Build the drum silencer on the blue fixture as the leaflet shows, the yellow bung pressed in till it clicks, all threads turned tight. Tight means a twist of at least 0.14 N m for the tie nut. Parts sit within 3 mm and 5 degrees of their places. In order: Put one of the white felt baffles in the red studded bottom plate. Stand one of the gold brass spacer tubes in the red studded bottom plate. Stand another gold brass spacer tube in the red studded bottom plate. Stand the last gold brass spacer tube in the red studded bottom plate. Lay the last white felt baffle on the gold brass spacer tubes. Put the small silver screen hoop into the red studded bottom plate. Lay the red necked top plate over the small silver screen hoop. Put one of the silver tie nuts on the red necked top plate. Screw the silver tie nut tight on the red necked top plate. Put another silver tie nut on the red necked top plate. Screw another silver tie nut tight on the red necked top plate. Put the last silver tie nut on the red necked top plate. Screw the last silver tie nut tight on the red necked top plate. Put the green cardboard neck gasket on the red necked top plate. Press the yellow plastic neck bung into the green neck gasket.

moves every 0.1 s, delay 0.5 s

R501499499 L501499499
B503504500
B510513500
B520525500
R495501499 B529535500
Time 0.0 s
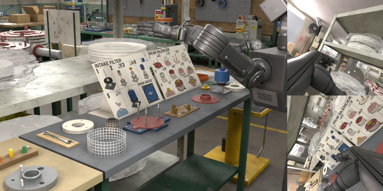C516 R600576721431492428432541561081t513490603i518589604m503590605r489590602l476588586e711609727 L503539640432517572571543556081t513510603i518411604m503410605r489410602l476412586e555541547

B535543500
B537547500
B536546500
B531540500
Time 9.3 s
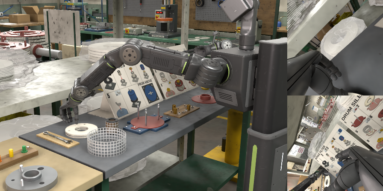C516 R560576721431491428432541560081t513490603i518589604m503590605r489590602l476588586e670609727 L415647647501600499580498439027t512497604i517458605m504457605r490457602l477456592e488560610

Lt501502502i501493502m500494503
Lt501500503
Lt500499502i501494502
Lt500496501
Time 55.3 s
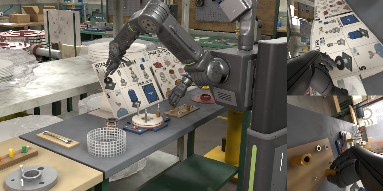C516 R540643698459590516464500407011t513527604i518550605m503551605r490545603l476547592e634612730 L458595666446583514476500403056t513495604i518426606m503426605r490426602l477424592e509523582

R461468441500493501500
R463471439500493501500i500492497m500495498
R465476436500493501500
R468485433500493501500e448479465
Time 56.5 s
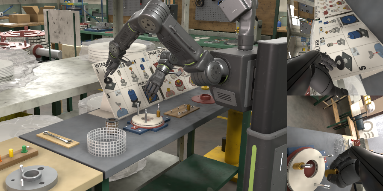C516 R508618652458590509482501402010t513528604i518549605m503551605r490545603l476547592e588594713 L458595666446583514476500403056t513495604i518426606m503426605r490426602l477424591e509523582

hold
R501499499
hold
hold
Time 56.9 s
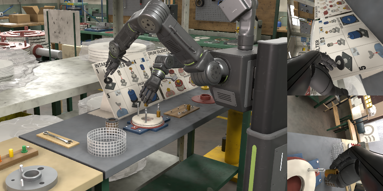C516 R503620637457590506486500401010t513528604i518549605m503551605r490545603l476547592e580585705 L458595666446583514476500403056t513495604i518426606m503426605r490426602l477424591e509523582

R502502500
R503505500
R504507500
R503507500
R502507500
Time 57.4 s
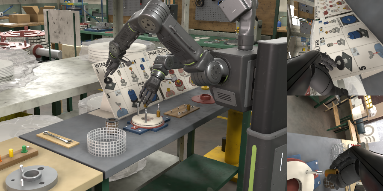C516 R503621635457590506487500401010t513528604i518549605m503551605r490545603l476547592e579585704 L458595666446583514476500403056t513495604i518426606m503426605r490426602l477424591e509523582

R502507500
hold
hold
hold
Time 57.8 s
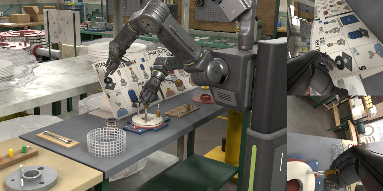C516 R503622635456590506487500401010t513528604i518549605m503551605r490545603l476547592e580586704 L458595666446583514476500403056t513495604i518426606m503426605r490426602l477424591e509523582

hold
R501508500
R501517500
R501526500
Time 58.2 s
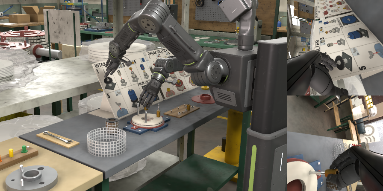C516 R504624635456590506487500401010t513528604i518549605m503551605r490545603l476547592e580587704 L458595666446583514476500403056t513495604i518426606m503426605r490426602l477424591e509523582

R502529500
R502530499
R501529500
R500524499i499497499
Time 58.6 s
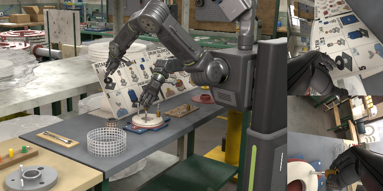C516 R504625635456590506487500401010t513528604i518549605m503551605r490545603l476547592e580587704 L458595666446583514476500403056t513495604i518426606m503426605r490426602l477424591e509523582

R501516499t499510497m501493498r500499500l500499500
R502509499t499507498i500499500m500498500
hold
Rt499499500i500503501m500503500r500504500l500504500
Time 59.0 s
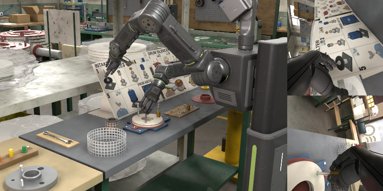C516 R504632635456590506486500401008t512528604i518546604m503551605r490545603l476547592e580592704 L459595666446583514476500403056t513495604i518426606m503426605r490426602l477424591e509523582

R500501500t498490502i500511502m500509501r500508500l500508500
Rt498483502i500516501m500513501r500516500l500515500
Rt497483502
Rt498487501l501508500
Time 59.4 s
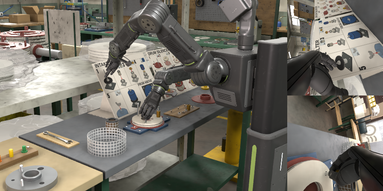C516 R504639635456590506487500401000t515535602i517544603m504547604r490545603l476546592e581595703 L458595666446583514476500403056t513495604i518426606m503426605r490426602l477424591e509523582

Rt499495500m500502500l501504499
Rt500499500
Rt500502500
hold
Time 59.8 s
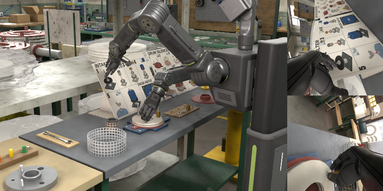C516 R504640635457590506486500401015t514527604i517554605m504556605r489553603l476555592e581596703 L458595666446583514476500403056t513495604i518426606m503426605r490426602l477424591e509523582

hold
R501487500e498490501 L513501506500504500500t500495500i500504500m500505500r500505500l500505500
R501475500 L525502512500509500500i500510500
R501462500 L541505519499516499500t500495500m500505500r500505500l500504500
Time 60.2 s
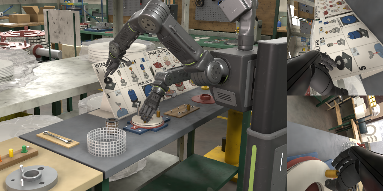C516 R504640635456590506487500401031t512517605i517561605m503561605r489561603l477563591e581596703 L458595666446583514476500403056t513495604i518426606m503426605r490426602l477424592e509523582

R503456500 L553506524499521499500t500495500i500504500m500505500r500505500l500504500
R506452500 L560509526499524498500i500502500m500505500r500505500l500505500
R513451501e503467510 L564510526499526498500t499496500
R528455505500500501500e512460522 L566511524499526498500t500494499i500505499
R545459508500501503500e524460533 L566512522499527498500t500499500i500501500
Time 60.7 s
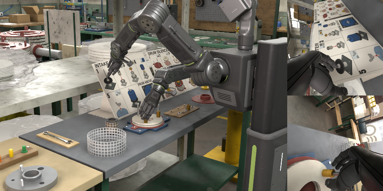C516 R503636635456590506487500401031t512518605i517561605m503561605r490561603l477563591e580594703 L462596668447583516471500404047t513491604i518433606m503431605r490431602l477429592e509523583

R560466510500501503500e533467539 L565514520498527498500i500499500
R569472511500501504500e538474539 L564516519498527498500t500501500
R573479512500501503500 L562518517498527498500
R574484513501501503500 L561520516499527497500
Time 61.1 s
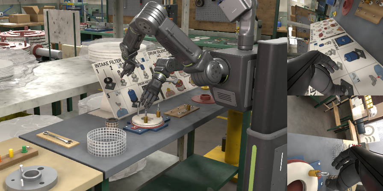C516 R505622636456590506486500401031t512518605i517561605m503561605r490561603l477563591e580586705 L479599676453584527449499414038t513486604i517436606m503436605r490436602l477434592e507525583

R572489512501501503500 L559522515498527497500
R569494511501501503500 L558524515498527498500
R558498509 L558526516498527498500
R546500508500501502500 L557528516498527498500e484529542
